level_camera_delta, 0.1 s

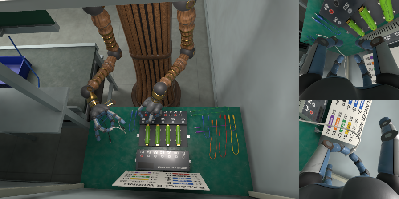R -349 1068 261, 50 28 -82, -36 -79 -49, 4, tips 0 -11 162, 118 0 177, 0 13 162, -116 0 177. L -141 1243 401, -36 87 -34, 93 35 -10, 60, tips 0 40 179, 40 0 179, 0 -40 179, -40 0 179. Base. Camera 1466, -9 92 39, 99 10 0

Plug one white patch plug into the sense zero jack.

R503471493483496505496t500511491i500500500m500481485r500500500 L500500500t500500500i500500500m500500500r500500500 B500500500
